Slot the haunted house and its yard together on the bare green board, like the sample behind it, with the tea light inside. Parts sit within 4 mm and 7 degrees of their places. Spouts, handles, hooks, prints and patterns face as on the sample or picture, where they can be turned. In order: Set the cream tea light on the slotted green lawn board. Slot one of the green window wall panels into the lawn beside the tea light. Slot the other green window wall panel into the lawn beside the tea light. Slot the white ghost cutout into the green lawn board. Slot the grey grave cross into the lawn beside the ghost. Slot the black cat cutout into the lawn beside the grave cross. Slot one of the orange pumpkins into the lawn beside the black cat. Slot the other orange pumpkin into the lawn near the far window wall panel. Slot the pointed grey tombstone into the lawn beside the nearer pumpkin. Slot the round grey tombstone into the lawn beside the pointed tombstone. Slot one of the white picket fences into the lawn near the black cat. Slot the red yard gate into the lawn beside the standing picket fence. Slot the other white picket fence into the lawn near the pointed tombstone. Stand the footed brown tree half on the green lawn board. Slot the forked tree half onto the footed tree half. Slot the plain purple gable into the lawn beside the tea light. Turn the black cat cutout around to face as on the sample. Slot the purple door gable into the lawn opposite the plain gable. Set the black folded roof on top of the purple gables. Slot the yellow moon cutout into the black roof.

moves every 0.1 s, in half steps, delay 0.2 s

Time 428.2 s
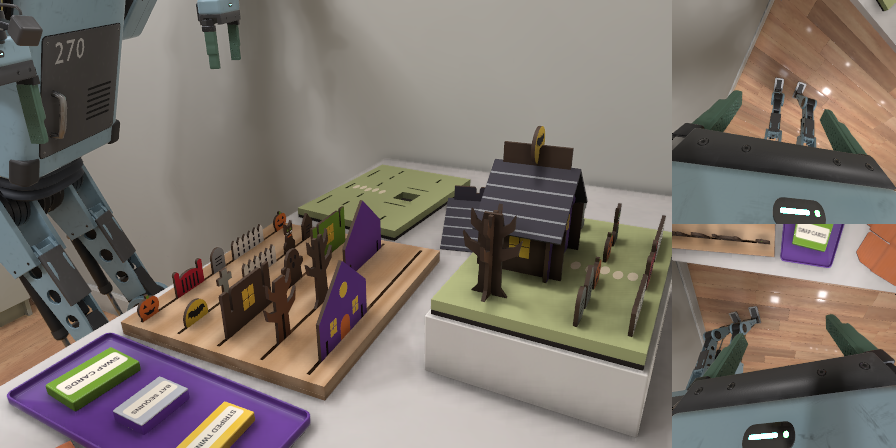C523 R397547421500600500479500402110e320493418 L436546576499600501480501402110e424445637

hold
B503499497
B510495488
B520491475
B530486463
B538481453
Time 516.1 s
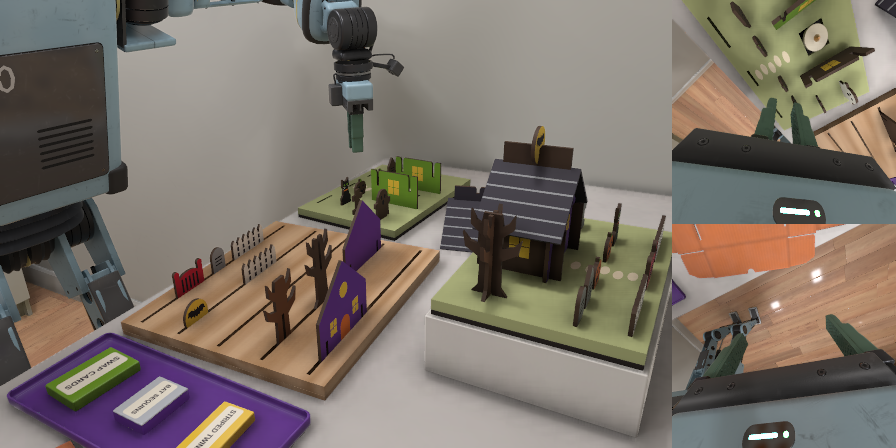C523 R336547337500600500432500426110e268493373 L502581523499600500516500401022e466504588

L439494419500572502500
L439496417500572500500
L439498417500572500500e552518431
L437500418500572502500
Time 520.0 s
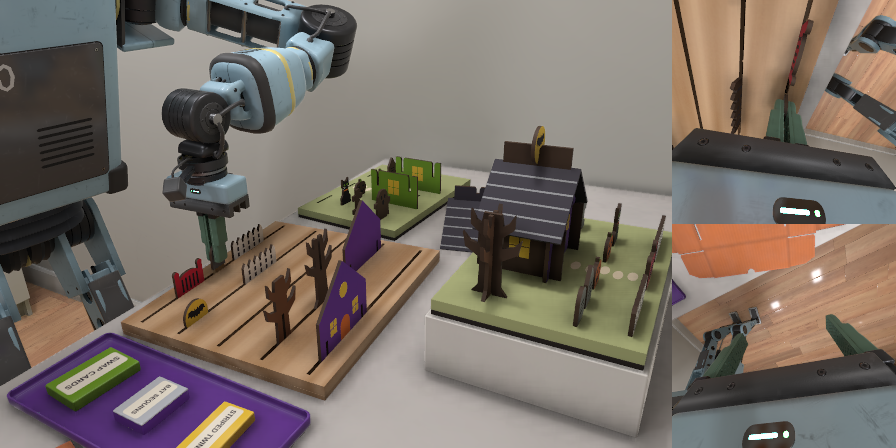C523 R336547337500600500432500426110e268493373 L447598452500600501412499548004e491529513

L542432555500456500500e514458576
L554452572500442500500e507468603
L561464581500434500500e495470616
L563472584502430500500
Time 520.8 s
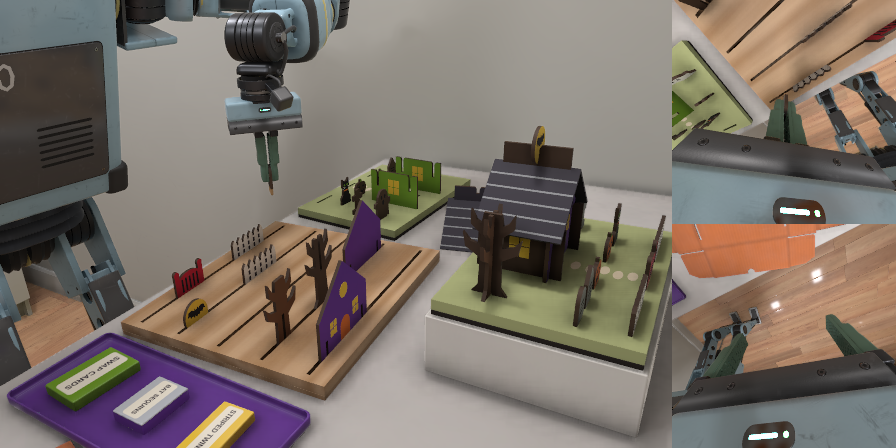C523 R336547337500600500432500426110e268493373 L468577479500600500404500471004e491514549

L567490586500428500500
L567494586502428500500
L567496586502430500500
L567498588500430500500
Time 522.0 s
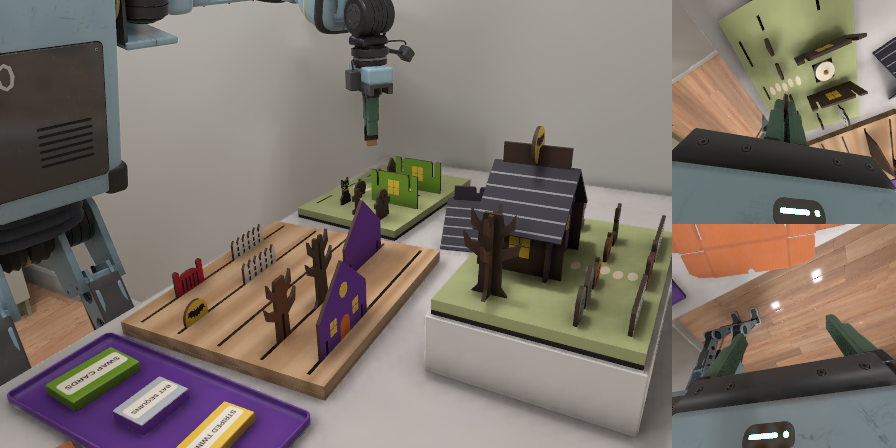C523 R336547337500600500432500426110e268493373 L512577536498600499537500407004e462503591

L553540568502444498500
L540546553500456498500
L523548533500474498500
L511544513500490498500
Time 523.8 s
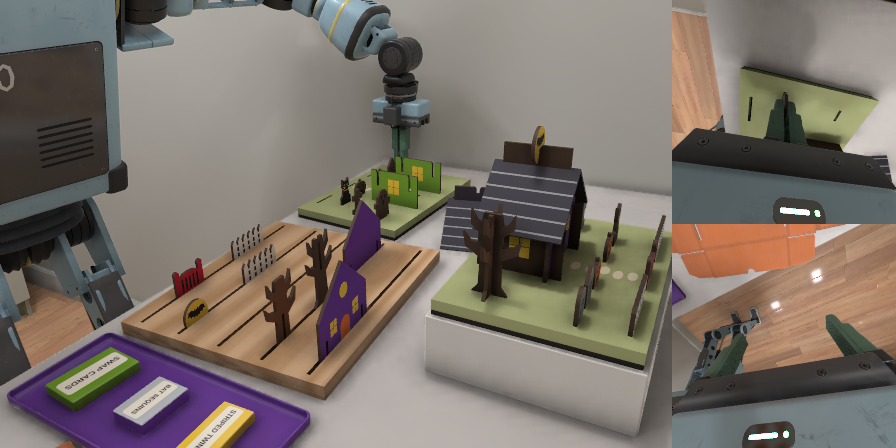C523 R336547337500600500432500426110e268493373 L527599555499600499580500441004e467506587

L500520500
hold
L500510500
hold
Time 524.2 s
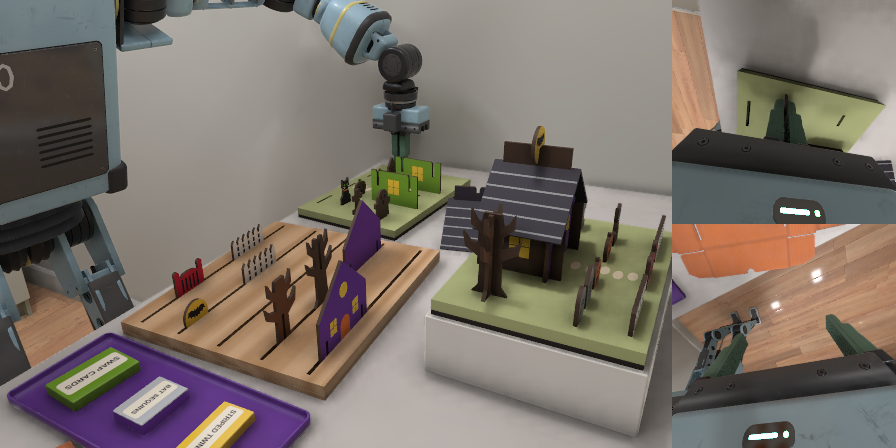C523 R335547337500600500432500426110e268493373 L527602555499600499581500441004e469506586

hold
L500506500500502502514
L500504500
L500502500500500500500
L500498500
hold
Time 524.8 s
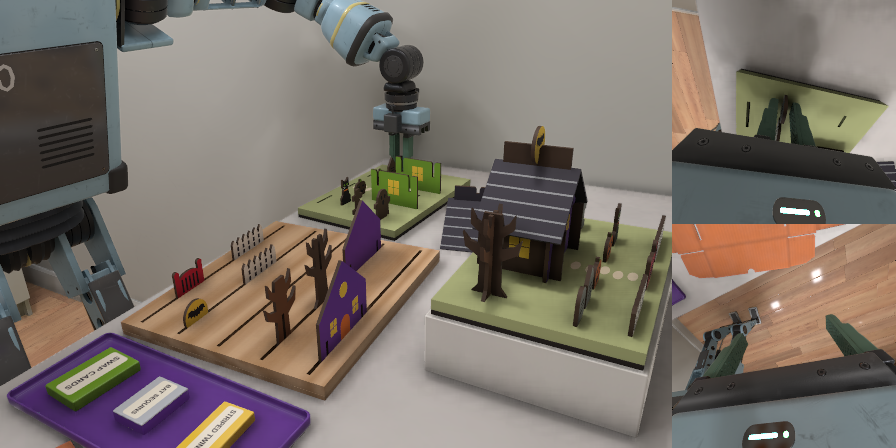C523 R336547337500600500432500426110e268493373 L527602555498600499580501440018e469507585

hold
hold
L500478500
L498454498500502500500
L490432485500512500500
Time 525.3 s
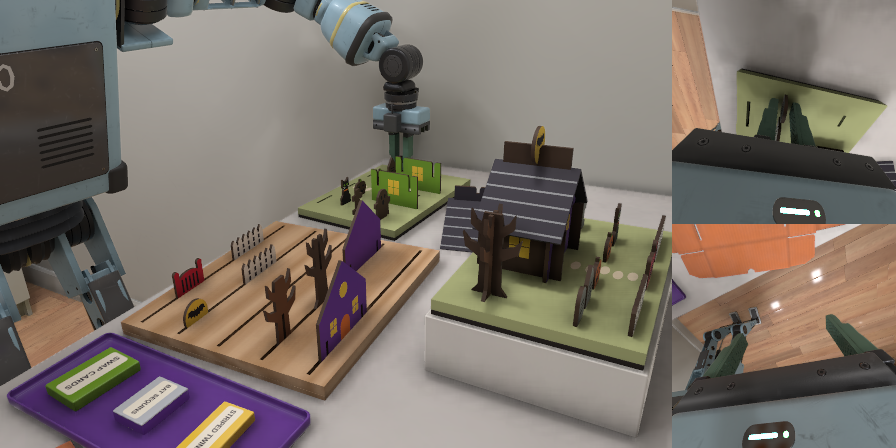C523 R336547337500600500432500426110e268493373 L527602555499600499580501440018e469507585

L479422468500524500504e478492520
L468434444500544500500e482498514
L456454423500562500500
L449468412502570500500
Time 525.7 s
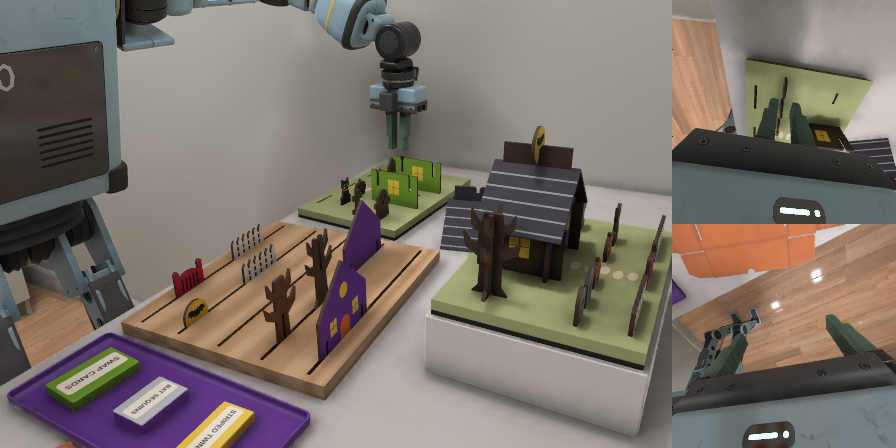C523 R336547337500600500432500426110e268493373 L524588551499600499574500433022e464504589

L448478410502572500500
L448484408500572502500
L446488407500574502500
L446492407500574500500
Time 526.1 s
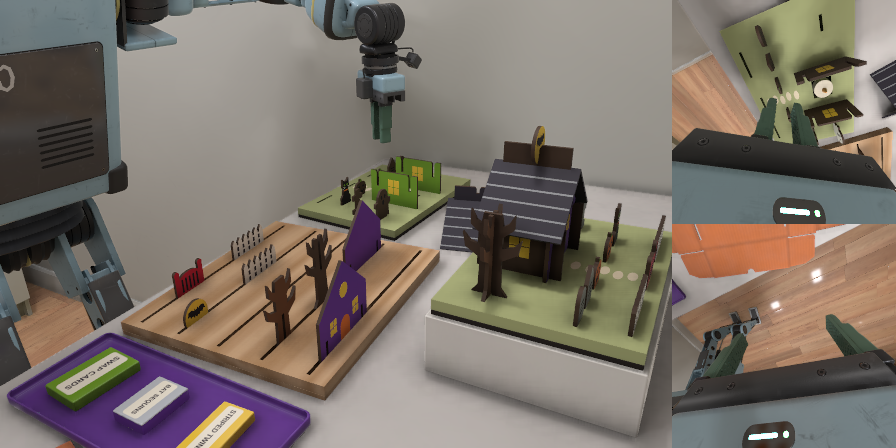C523 R336547337500600500432500426110e268493373 L514580533499600501532501405022e465504589

L446494407500574500500
L446496407498574502500
L446498407500574502500
L448500406500572500500
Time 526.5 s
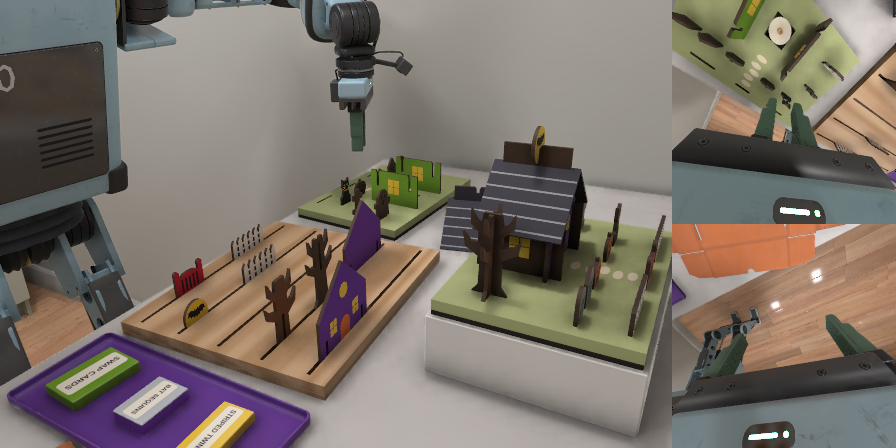C523 R336547337500600500432500426110e268493373 L502578513500600501475501403022e472506582

L446502405500572500500e550514429
L444506407500574502500e549510421
L448506408498574500500
L446510407498574500500
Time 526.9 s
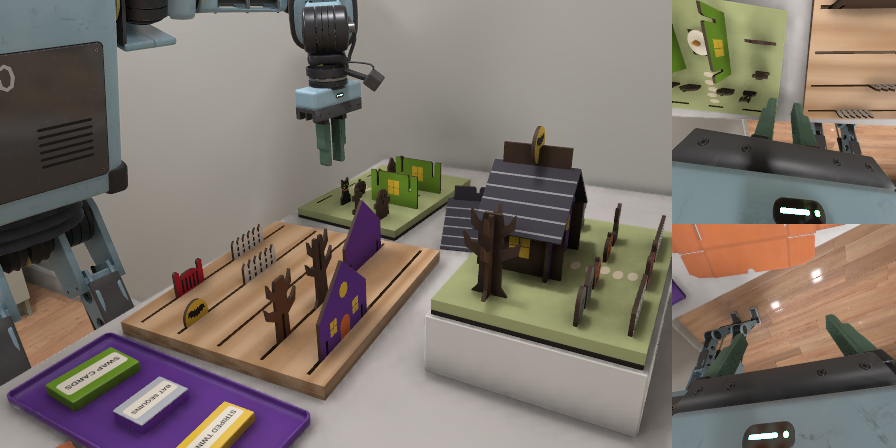C523 R336547337500600500432500426110e268493373 L490578493500600501427500431022e483510568

L446510409500574500500
L446514409500572500500
L446518409500572502500e520516392
L448526410500570502500e512516391
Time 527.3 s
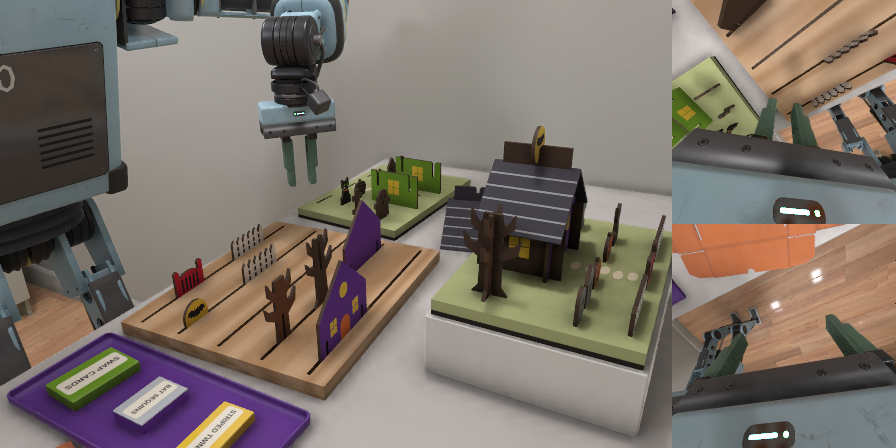C523 R336547337500600500432500426110e268493373 L478580472500600501402500482022e492514547

L451532416498566500500e503520398
L462542439500550500500
L478544463500530500500
L492540483498514500500
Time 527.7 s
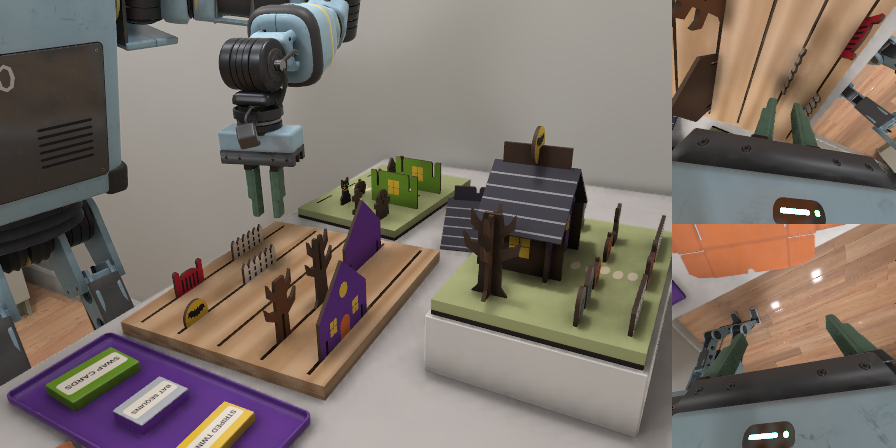C523 R336547337500600500432500426110e268493373 L466585453500600501406500535022e495518524

L498532496
L500516500
hold
L500500500
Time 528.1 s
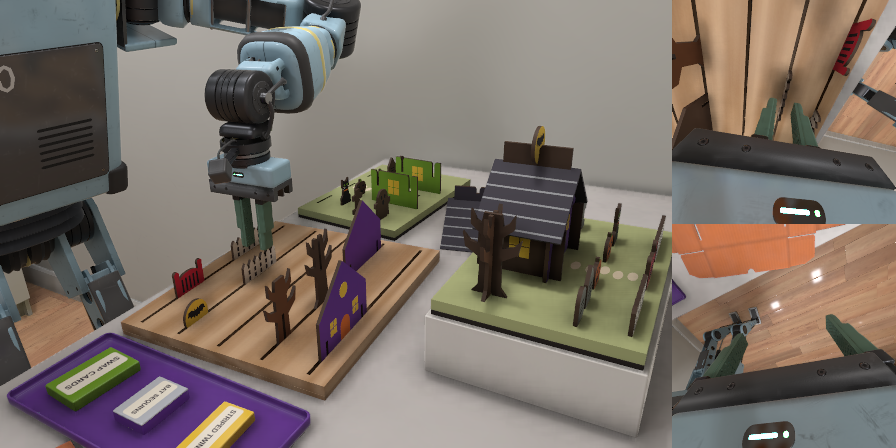C523 R336547337500600500432500426110e268493373 L463594448500600500413500549022e494523517

hold
L500504500
L500516500
L498530500
L500536500
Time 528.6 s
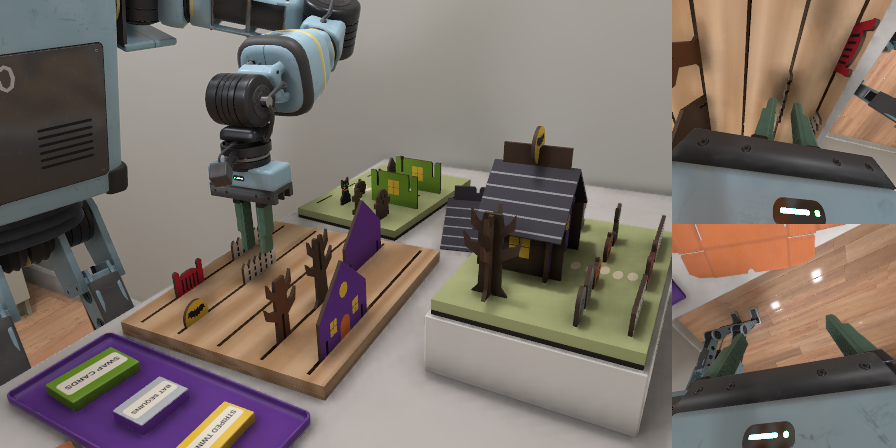C523 R336547337500600500432500426110e268493374 L463594448500600500412500548022e494524517

L500532500
L500518500
hold
hold
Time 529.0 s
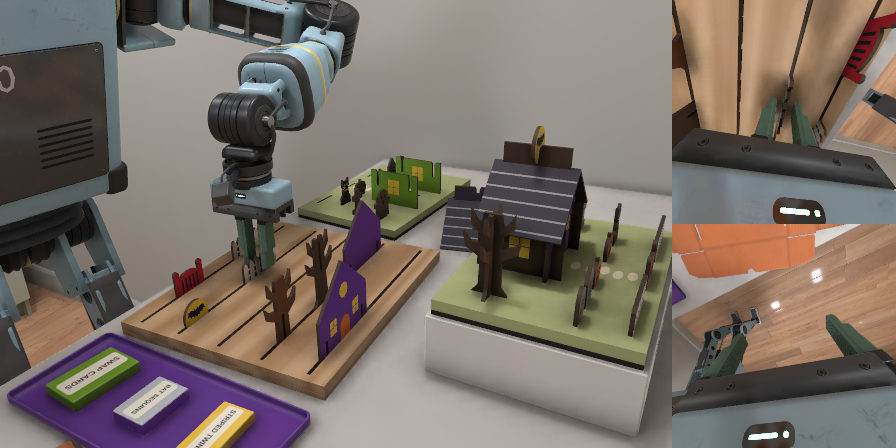C523 R336547337500600500432500426110e268493374 L463601448500600500412500548022e493527516

L500500500500500500478
hold
hold
hold
hold
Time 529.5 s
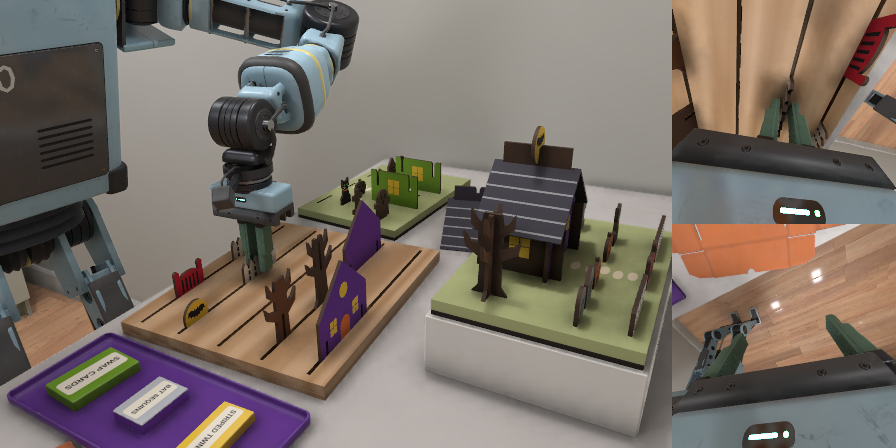C523 R336547337500600500432500426110e268493374 L463602448500600500412500548007e493527516

hold
L500476502
L501454506500494500500
L509446527500468500500
L515450550502442500500e508472555
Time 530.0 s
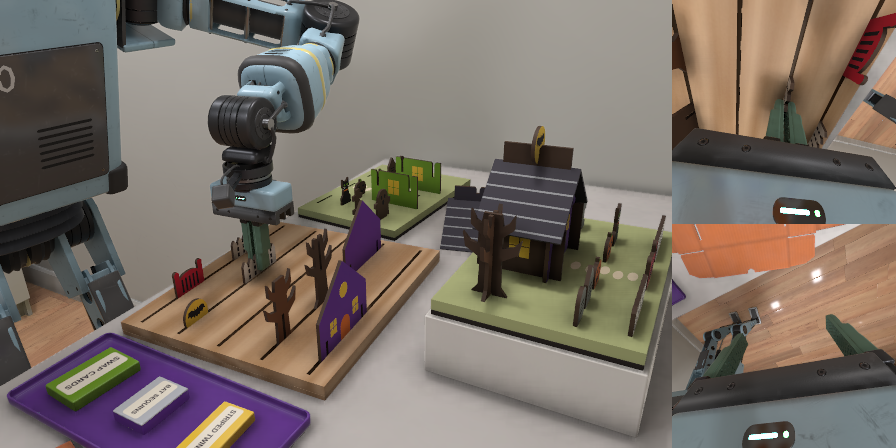C523 R336547337500600500432500426110e268493373 L463600448500600500412500548004e493527517

L519458561500428500500e504474569
L521470565500424500500e500482574
L521480567500424502500e494488576
L521484565500424500500e490488575
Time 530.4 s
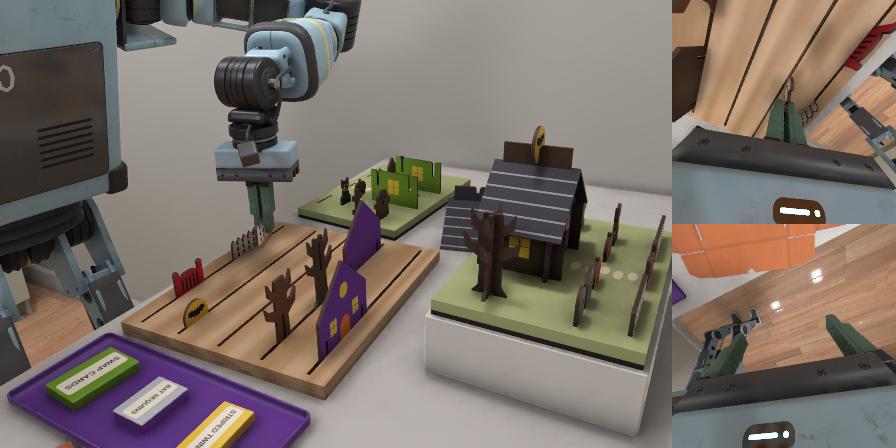C523 R336547337500600500432500426110e268493374 L466589457500600500401500512004e494521528

L519488564502422500500e486488573
L519490564500422500500e482488574
L521492565500424500500e480484574
L521494567500424500500
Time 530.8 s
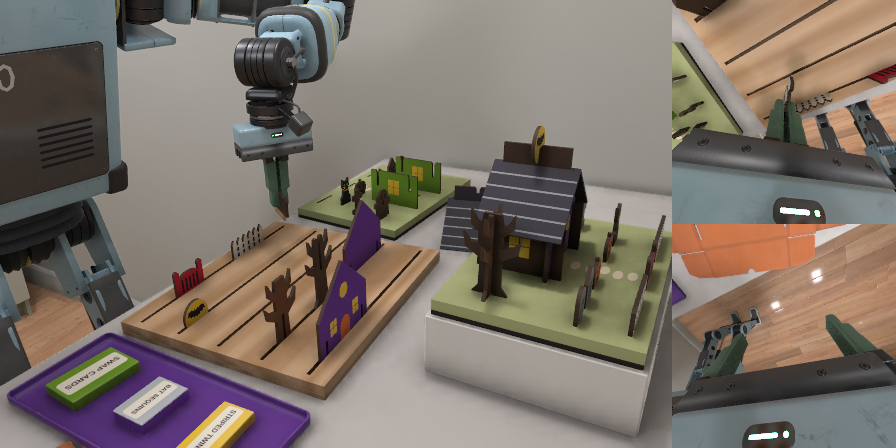C523 R336547337500600500432500426110e268493374 L470585472500600500411500455004e492518545

L521494565500422500500
L519496564500424500500
L521498565500424500500
L521500567500424500500
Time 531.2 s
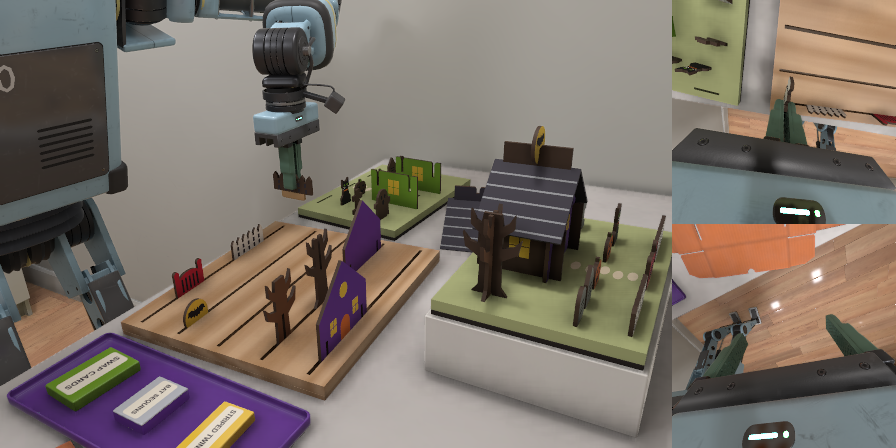C523 R336547337500600500432500426110e268493374 L475584486500600500451500413004e486515561

L521502565500424500500
L519506564500424500500
L521510565500422500500
L521512565500424500500
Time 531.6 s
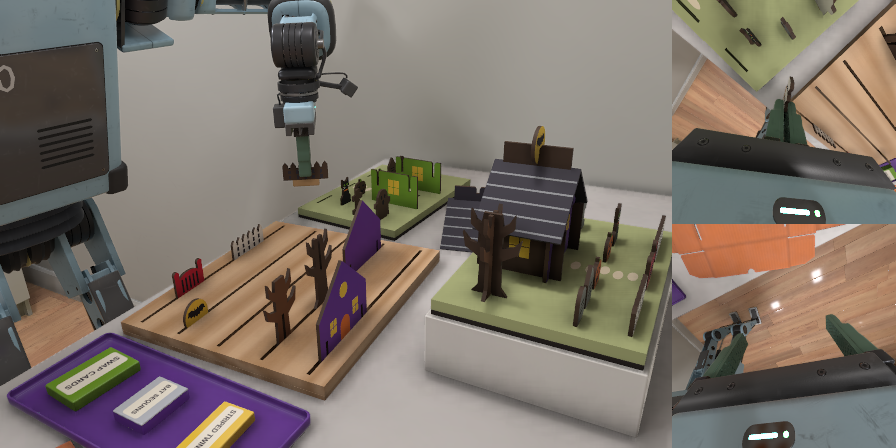C523 R336547337500600500432500426110e268493374 L479584500500600500507500400004e478510575

L519516563500428500500
L516522556500436500500
L513530542500452500500
L509536527500468500500
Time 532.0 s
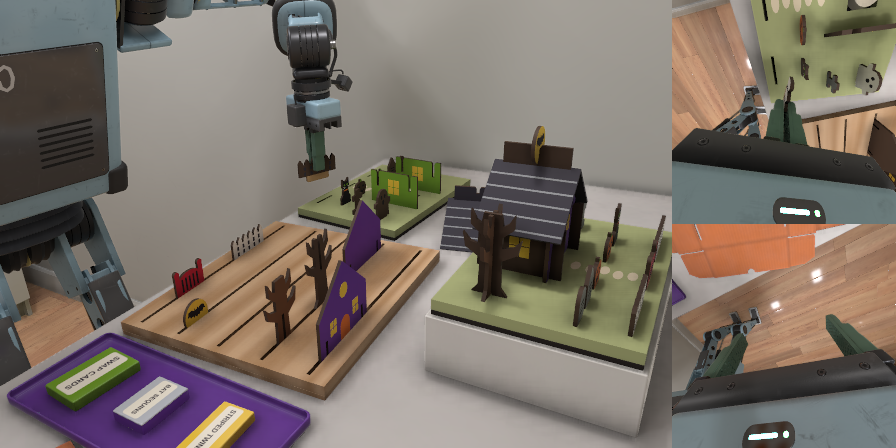C523 R336547337500600500432500426110e268493374 L483586513500600500555500417004e469505585

L504534515500484500500
L502528504
L500520500500500500500
L500516500
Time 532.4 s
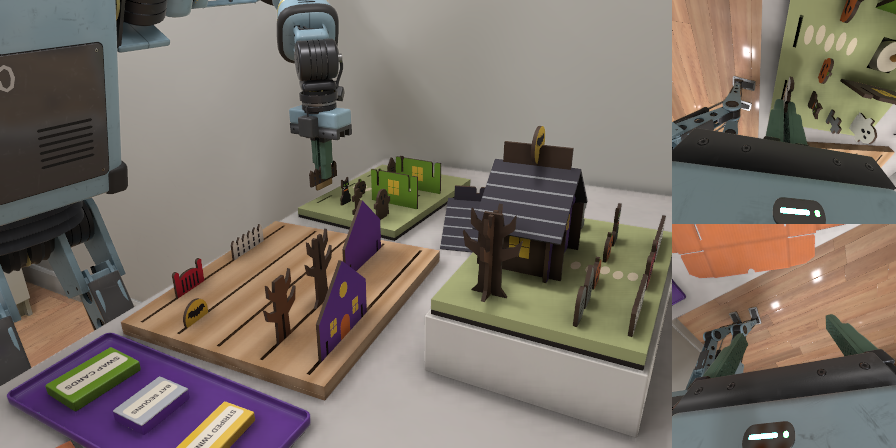C523 R336547337500600500432500426110e268493374 L486594521500600500580500440004e467504587

hold
hold
hold
hold
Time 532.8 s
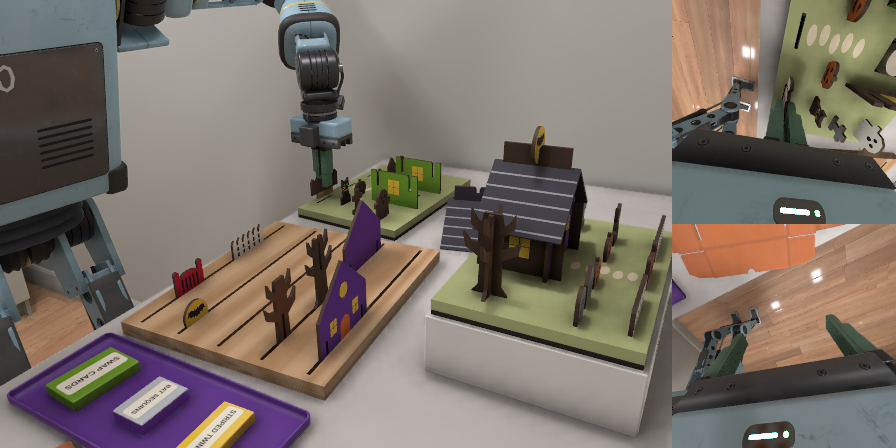C523 R336547337500600500432500426110e268493373 L486597521499600500580500440004e468505586

hold
L498508500
L498516500
L500520500
L500520500
L500520500
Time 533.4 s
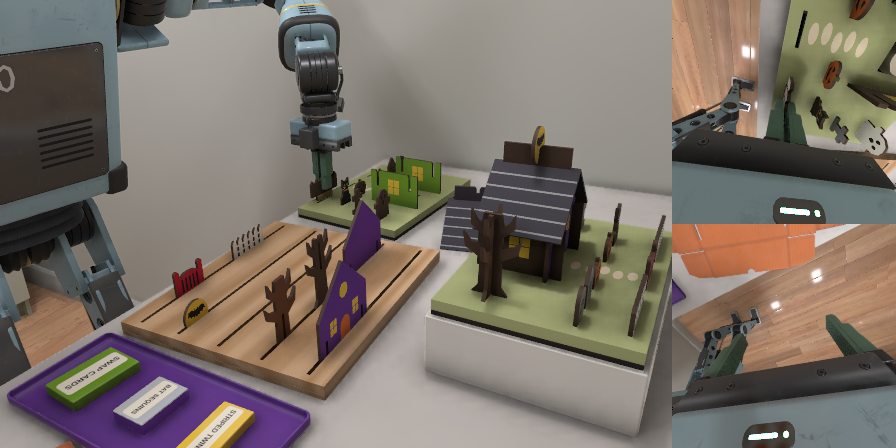C523 R336547337500600500432500426110e268493373 L486599521499600500580500440004e468506586

L500520500
L500514500
hold
hold
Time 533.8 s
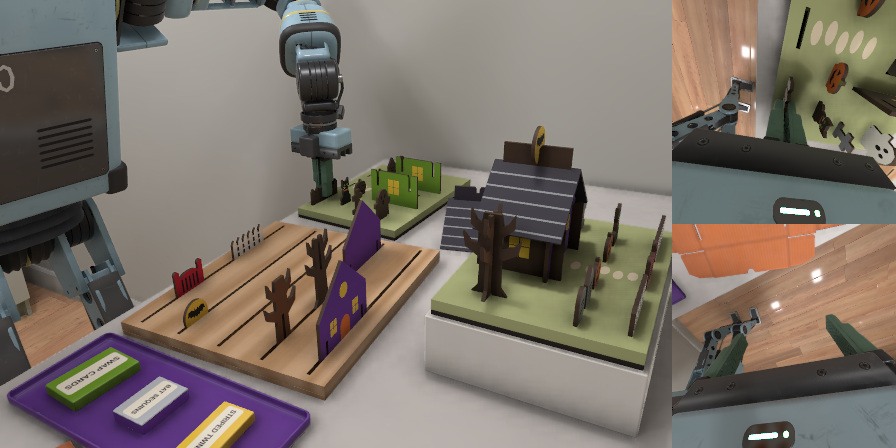C523 R336547337500600500432500426110e268493374 L486602521500600500580500440004e470507585

L500506500500500500514
L500502500
hold
hold
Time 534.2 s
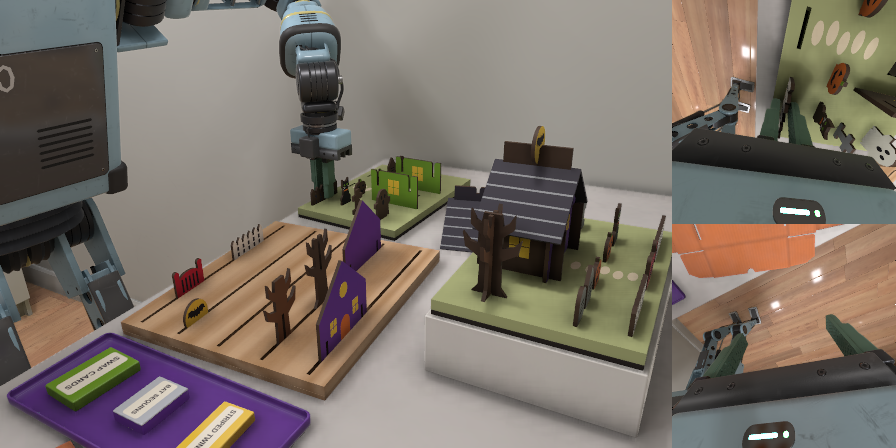C523 R336547337500600500432500426110e268493373 L486603521500600500580500440018e470507585

hold
hold
L500476500
L498452496500502500504
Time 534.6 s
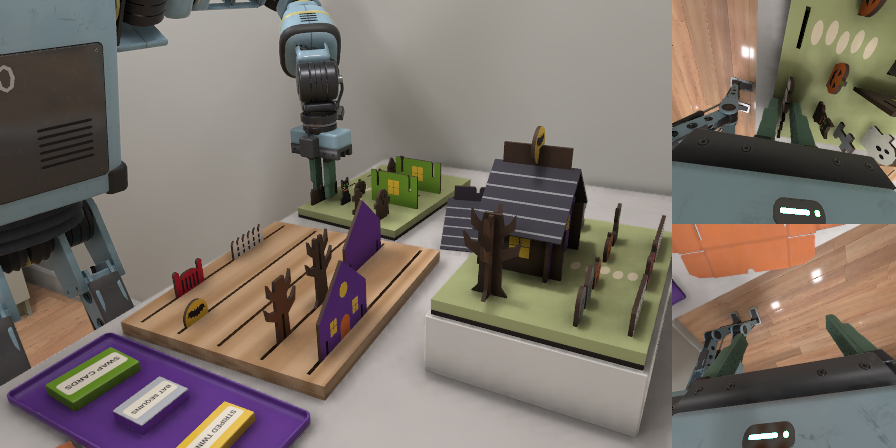C523 R336547337500600500432500426110e268493373 L486602521500600500580500440018e470507585

L487438476500522500500
L475434455500544500500
L467446438502562502500
L462464429502574502500
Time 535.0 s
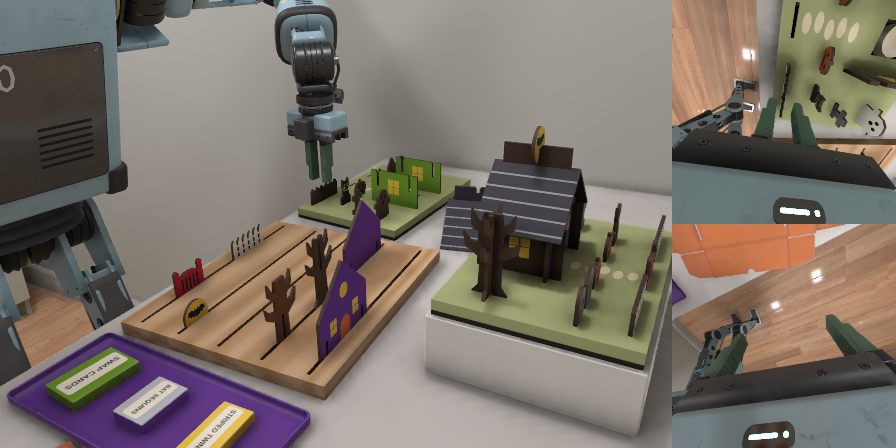C523 R336547337500600500432500426110e268493374 L484592517500600499572500431022e468505586

L460476425500578500500
L458480423500576500500e551528439
L458484425500576500500e552522429
L460486425500578500500
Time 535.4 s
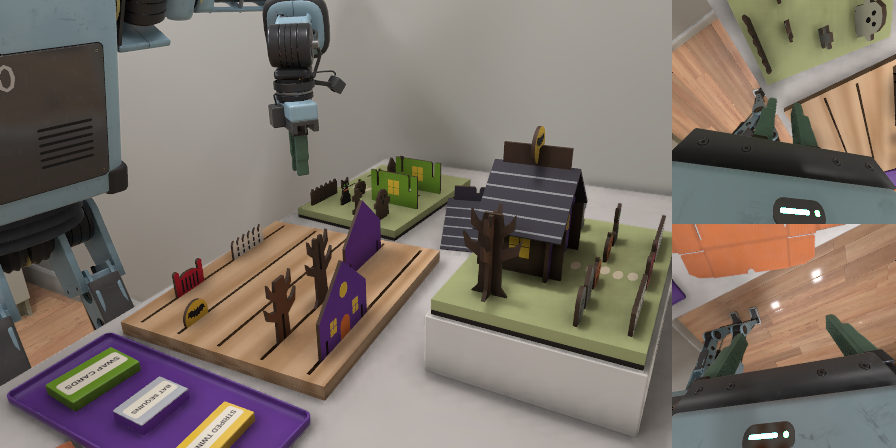C523 R336547337500600500432500426110e268493373 L476584504500600500532500405022e475509579

L458490425500578500500
L458492425500576502500
L458494425500576502500
L458494425500576500500e533514399
